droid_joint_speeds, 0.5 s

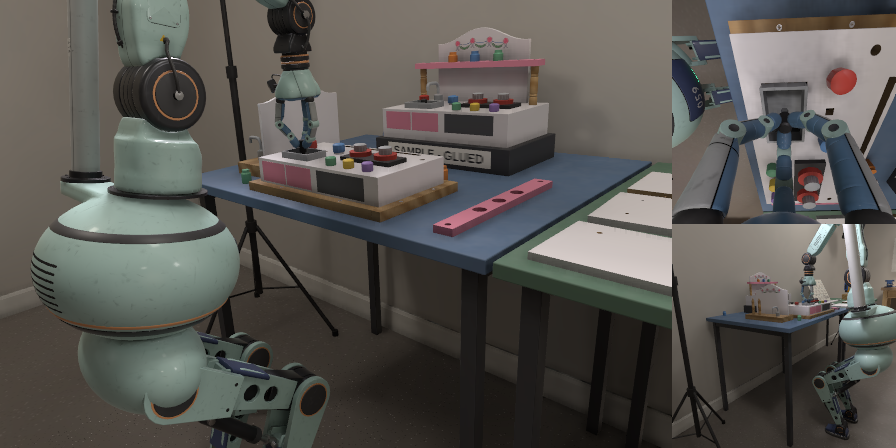R joints 0 -7 138 1 38 32, 269 2 871, 0 1 -100, 84 -54 0, 10, tips 0 -12 146, 12 7 146, -11 7 147. Torso joints 156. Base. Camera -453 -860 1060, 65 69 -32, 71 -70 -7

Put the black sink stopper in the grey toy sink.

[-0.01, 0.02, 0.02, -0.03, -0.06, 0.03, 1.00, 0.000, 0.000, 0.000, 0.000, 0.000, 0.000, 0.000, 0.000, 0.000, 0.000, 0.000, 0.000, 0.000]
